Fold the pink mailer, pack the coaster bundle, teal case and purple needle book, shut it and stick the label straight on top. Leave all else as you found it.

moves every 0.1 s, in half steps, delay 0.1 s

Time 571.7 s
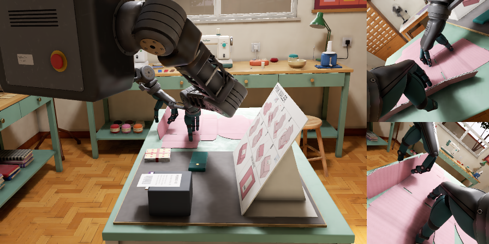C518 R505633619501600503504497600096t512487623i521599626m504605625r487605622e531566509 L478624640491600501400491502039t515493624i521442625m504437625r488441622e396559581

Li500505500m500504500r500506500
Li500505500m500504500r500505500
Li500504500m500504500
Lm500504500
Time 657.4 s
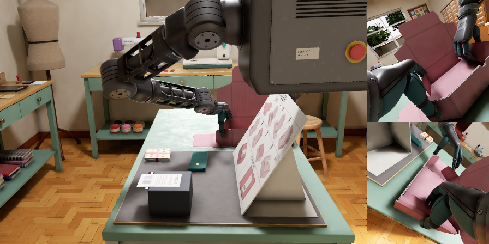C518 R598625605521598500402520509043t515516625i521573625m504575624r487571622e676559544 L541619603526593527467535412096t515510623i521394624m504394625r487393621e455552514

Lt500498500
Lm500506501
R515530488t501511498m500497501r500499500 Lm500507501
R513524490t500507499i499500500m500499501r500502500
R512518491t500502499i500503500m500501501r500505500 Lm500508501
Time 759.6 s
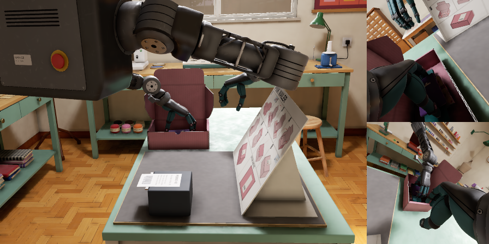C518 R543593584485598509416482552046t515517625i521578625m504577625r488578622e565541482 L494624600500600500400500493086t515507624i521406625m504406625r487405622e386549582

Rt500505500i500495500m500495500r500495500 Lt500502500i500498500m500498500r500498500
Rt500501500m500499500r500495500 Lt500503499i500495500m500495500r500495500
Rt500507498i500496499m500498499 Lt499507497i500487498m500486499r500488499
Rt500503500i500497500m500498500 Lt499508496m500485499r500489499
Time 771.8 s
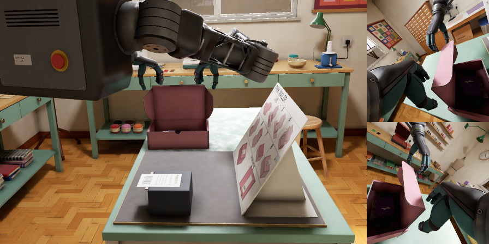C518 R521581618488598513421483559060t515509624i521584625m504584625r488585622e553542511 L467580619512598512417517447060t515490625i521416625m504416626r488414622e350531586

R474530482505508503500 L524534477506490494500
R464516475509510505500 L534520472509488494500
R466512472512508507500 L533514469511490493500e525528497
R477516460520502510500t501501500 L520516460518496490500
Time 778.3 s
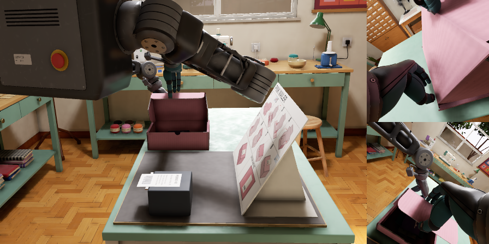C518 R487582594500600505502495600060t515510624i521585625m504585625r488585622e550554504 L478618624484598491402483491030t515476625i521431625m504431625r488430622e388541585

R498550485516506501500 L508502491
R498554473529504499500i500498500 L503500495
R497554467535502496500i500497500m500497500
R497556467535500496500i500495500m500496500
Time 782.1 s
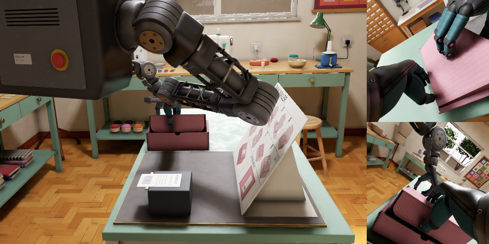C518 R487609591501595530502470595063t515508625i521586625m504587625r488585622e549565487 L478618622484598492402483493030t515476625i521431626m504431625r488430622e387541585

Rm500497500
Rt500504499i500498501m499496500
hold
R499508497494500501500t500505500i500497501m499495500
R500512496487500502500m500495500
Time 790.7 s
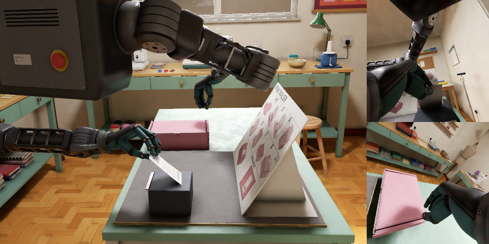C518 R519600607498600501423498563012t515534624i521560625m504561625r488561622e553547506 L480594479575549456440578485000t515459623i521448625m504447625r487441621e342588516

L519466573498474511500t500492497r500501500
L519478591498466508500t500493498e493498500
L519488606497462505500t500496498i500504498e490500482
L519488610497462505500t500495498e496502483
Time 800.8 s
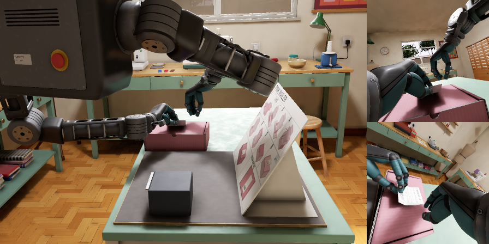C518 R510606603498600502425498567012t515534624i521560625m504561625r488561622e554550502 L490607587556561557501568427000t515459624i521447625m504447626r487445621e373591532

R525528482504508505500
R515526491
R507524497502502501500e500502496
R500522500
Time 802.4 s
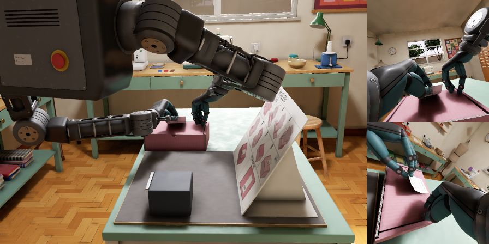C518 R515614600495600505430493571012t516534625i521560625m504561625r488561622e555552497 L490604589549560563509568427000t515459624i521448625m504446626r487445621e378592531

L500480512500492500500
Rt496500500 L500480512
Rt496500499 L500482512
L498482511
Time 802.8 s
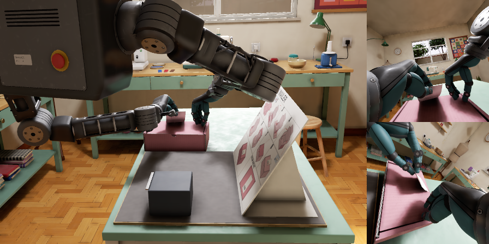C518 R515614600495600505430493571012t516533625i521560625m504561625r488561622e555552497 L490599592545560566514568428000t515459624i521448625m504446626r487445621e381592530

L498482511
Rt496500500 L498482511
L500482512
L500484512
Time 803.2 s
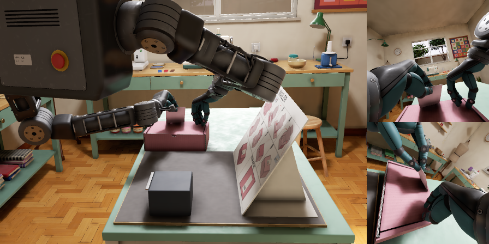C518 R515615600495600505430493571012t515533624i521560625m504561625r488561622e555552497 L490596594545560566514568428000t515459624i521448625m504446626r487445621e381591531

L500490507
Rt496500500
hold
hold
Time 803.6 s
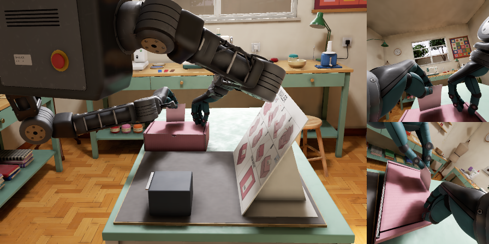C518 R515615600495600505430493571012t515533624i521560625m504561625r488561622e555552497 L490594595545560566513568428000t515459624i521448625m504446626r487445621e382591532

L500500500500506500500
L500498500500510500500
L499498502500512500500
Rt495500500 L500498500500512500500t502494498
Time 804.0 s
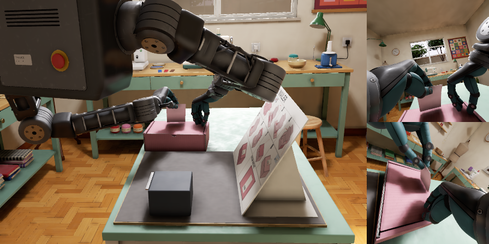C518 R515615600495600505430493571012t515533624i521560625m504561625r488561622e555552497 L491594595547560564511568428000t515459624i521448625m504446626r487445621e380591533

L500500500500512500500
L500500500500512500500
L499498502500512500500
L499498502500512500500
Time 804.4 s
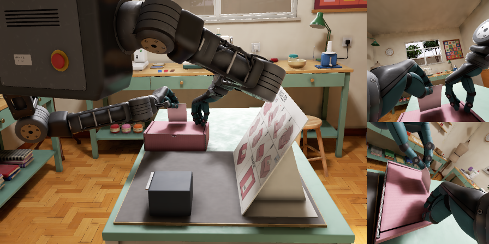C518 R515615600495600505430493571012t515533624i521560625m504561625r488561622e555552497 L491593595553560560505568427000t515459624i521448625m504446626r487445621e376591535

L502498501500514500500
L500502500500512500500e481492519
L499508497500508500500
L498516492
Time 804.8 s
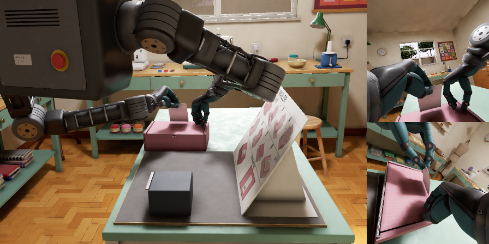C518 R515615600495600505430493571012t515533624i521560625m504561625r488561622e555552497 L491593595558560555498568427000t515459624i521448625m504446626r487445621e372590538

L498522485
L497522482
Rt497499500 L496522483
L496522483
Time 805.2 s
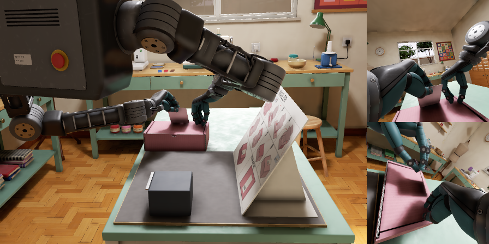C518 R515615600495600505430493571011t513534624i521560625m504561625r488561622e555552497 L491597592559560554497568427000t515459624i521448625m504446626r487445621e371590537

Rt499499501 L496524483
L498524485
Rt500498501 L498524487
Rt501498500 L497524489
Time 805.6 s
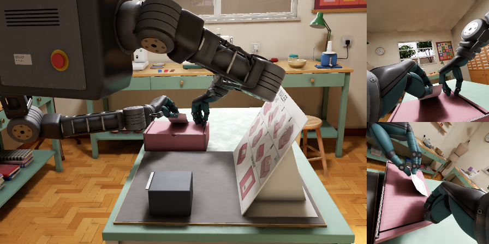C518 R515614600495600505430493571011t513534624i521560625m504561625r488561622e555552497 L491602589559560554497568427000t515459624i521448625m504446626r487445621e371590535

L496524488
Rt501497500 L497520489
Rt501497501
Rt502497501 L499504497
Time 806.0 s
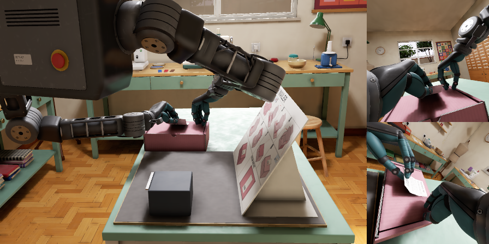C518 R515615600495600505430493571011t513534624i521560625m504561625r488561622e555552497 L490606587559560554497568427000t515459624i521448625m504446626r487445621e370591533

hold
Rt502497501
Rt502497501
Rt503497501
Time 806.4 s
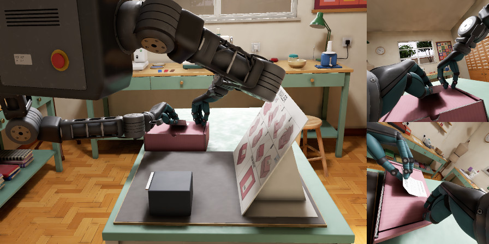C518 R515615601495600505430493571012t514534624i521560625m504561625r488561622e555552497 L490607587559560554497568427000t515459624i521448625m504446626r487445621e370591533

hold
L497500498
Rt503497501
hold
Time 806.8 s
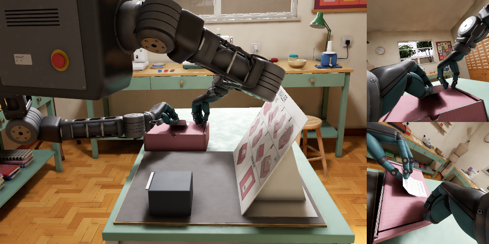C518 R515615601495600505430493571012t514534624i521560625m504561625r488561622e555552497 L490607587559560554497568427000t515459624i521448625m504446626r487445621e370591533

L498502499
Rt503497501
R493498496
R488476497t504497501
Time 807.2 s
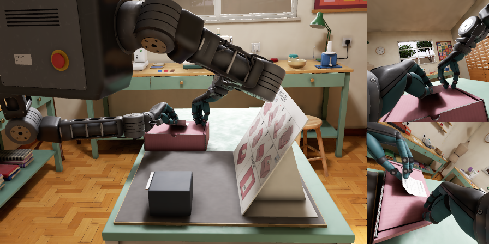C518 R515615601495600505430493571012t514534624i521560625m504561625r488561622e555552497 L490607587559560554497568427000t515459624i521448625m504446626r487445621e370591533

R462464505498500499500t502498501
R426470518496500495500t499501500
R404494523494500494500t498502499
R410514520495500497500t498502499
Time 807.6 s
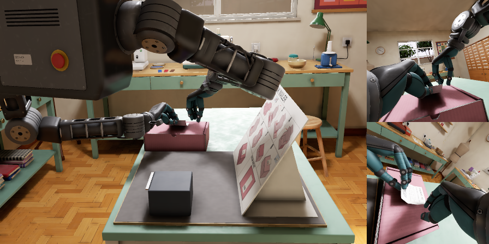C518 R508609601497600504430495571015t517531625i521560625m504561625r488561622e554551500 L490607587559560554497568427000t515459624i521448625m504446626r487445621e370591533

R440526510
R472534504
R492530502e492506505
R497516501
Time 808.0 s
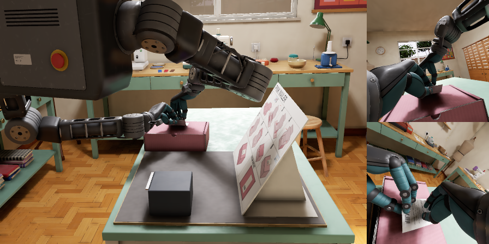C518 R494614604498600501430498571013t516533624i521560625m504561625r488561622e548555506 L490607587558560554497568427000t515459624i521448625m504446626r487445621e370591533

Rt499501500 L500500500
Rt499502500
hold
Rt499503500 Lt501497499i500503499m500501500
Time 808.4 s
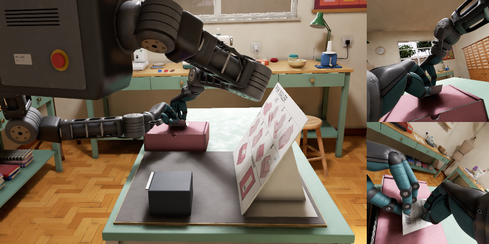C518 R494615604498600501430498571014t516532625i521560625m504560625r488561622e548554507 L490607587559560554497568427000t515459624i521448625m504446626r487445621e370591533

R499512497500500500500 Lt500499500i500500501m500501500
Lt500502500i500498500m500498500r500498500
Rt498503499 Lt500504500i500496500m500495500r500495500
Lt500510500i500490499m500489499r500491500
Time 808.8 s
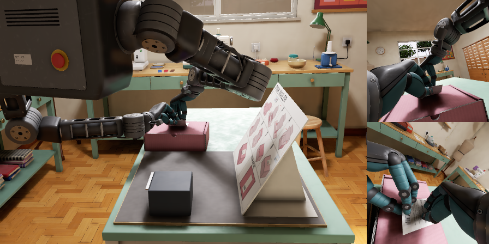C518 R494615604499600501430498571013t516532625i521560625m504560625r488561622e548554507 L490607587559560554497568427000t515460624i521447626m504446627r487445621e370591533

Lt500512500i500491500m500491499
Lt501511500m500495499
Rt498504499 Lt501507500
Lt502504500
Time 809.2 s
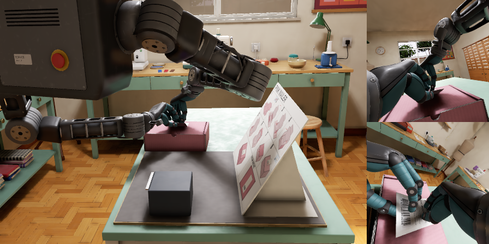C518 R494615604499600501430498571013t516532625i521560625m504560625r488561622e548554507 L490607587558560554497568427019t514471624i521438625m504436625r487436621e370591533

Ri500500501 L499498497i500499500
Rt498504499 Lt502501500
Lt502500500
Lt503499500
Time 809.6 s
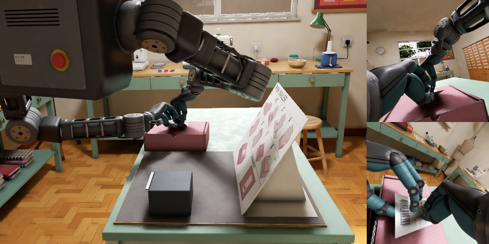C518 R494615604499600501430498571012t515533624i521560626m504560625r488561622e548554507 L490607587558560554497568427022t514474624i521437625m504436625r487436621e370591533

Ri500501500 L498498496t502498500
Lt502498500
Rt499501500i500502500 Lt502498500
L499500494t502498500
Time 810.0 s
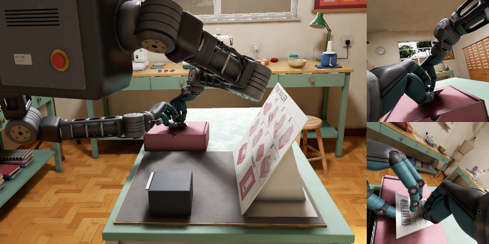C518 R494615604498600501430498571010t514535624i521559625m504560625r488561622e548554507 L490606587559560554497568427021t515472624i521437625m504436625r487436621e370591533

L498498487
Rt500500501 L496496479t500498500
Rt500499500 L495496474t499499500
L493496470
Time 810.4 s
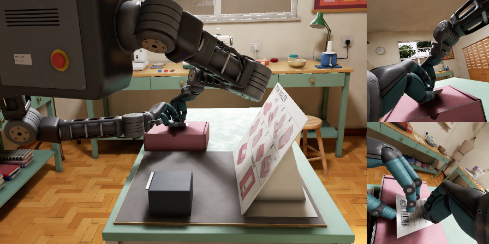C518 R494615604498600501430498571010t514535624i521560625m504561625r488561622e548554507 L490606585559560554497568427019t517470624i521437625m504436625r487436621e370591532

Rt500498500 L491496469t499500500
L477484469
Rt500498501 L457468467e458498493
L440454463
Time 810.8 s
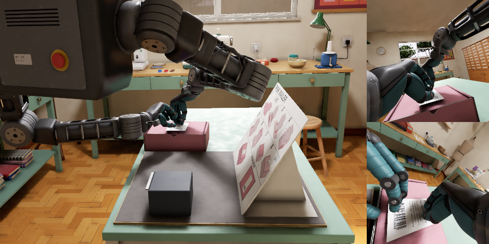C518 R494615604498600502430498571010t514535624i521560625m504560625r488561622e548554507 L488604578558560554497568427018t516470624i521437625m504436625r487436621e367592529

Rt501497501 L435450465
L450462471
L475482487
Rt501497501i500499500 L495494497
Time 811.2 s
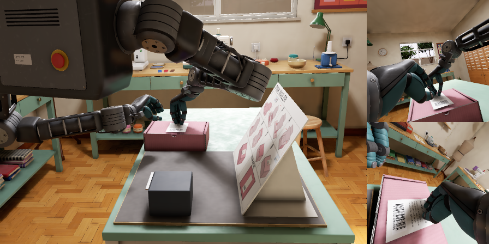C518 R494615604498600502430498571011t514535624i521561625m504560625r488561622e548554507 L476595571558561554497568427018t515470624i521437625m504436625r487436621e356591526

hold
hold
R499494483t501496501
R497478470
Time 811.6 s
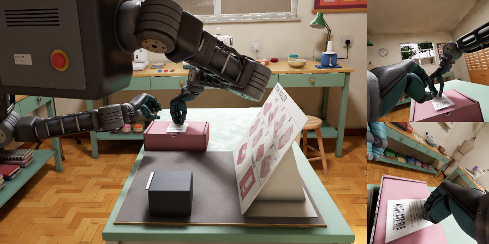C518 R494615605499600502430498571011t515534624i521560625m504560625r488561622e548554507 L475594571558560554497568427018t515470624i521437625m504436625r487436621e355591526

R494480461t500498500
R495498459t500501500i500501500
R496520469
R497530486t500502500
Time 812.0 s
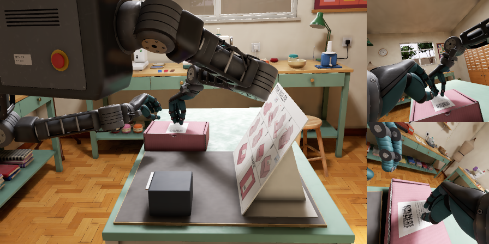C518 R493612597499600501430498571014t515531625i521560625m504560625r488561622e552553502 L475594571559560554497568427018t515470624i521437625m504436625r487436621e355591526

R500522500
R502514501
Rt498502499
Rt497503499
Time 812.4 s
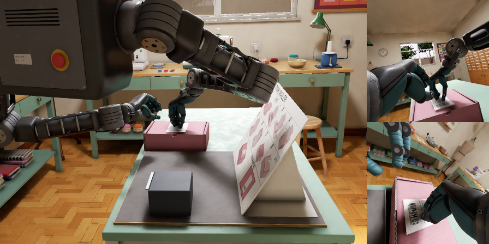C518 R493615596499600501430498571014t517531625i521561625m504560625r488561622e552554500 L476594571559560554497568427018t515470624i521437625m504436625r487436621e355591526

R499510497t496503499
R499494494
R497480486t496503499
R494476468t499501500
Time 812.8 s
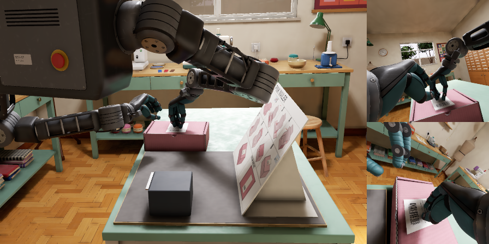C518 R493615595499600501430499571012t515533624i521561625m504560625r488561622e552554500 L475594571558560554497568427018t515470624i521437625m504436625r487436621e355591526

R493486451t501499500
R493504454
R494514471
R497522489
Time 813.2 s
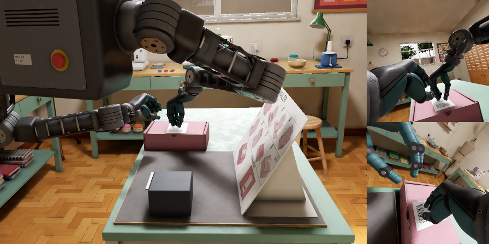C518 R492612587499600501430498571012t514534624i521561625m504560625r488561622e556553494 L475594571559560554497568427018t515470624i521437625m504436625r487436621e355591526

R500526496
R501518498
hold
R500510500
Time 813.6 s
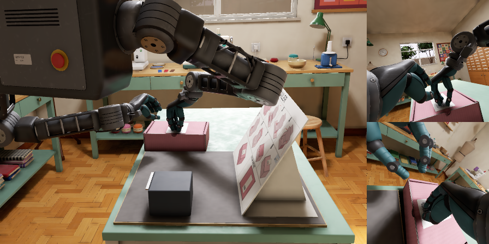C518 R491615586498600501430498571012t515533624i521561625m504560625r488561622e555554493 L475594571559560554497568427018t515470624i521437625m504436625r487436621e355591526

hold
R501504498t500493501i500507500m500508500r500507500
R501484498t500479501i500519500m500519500r500517500
R505458496t501474500i500523499m500520499
R521438485t500483500i500515500m500514500r500511500e526464485
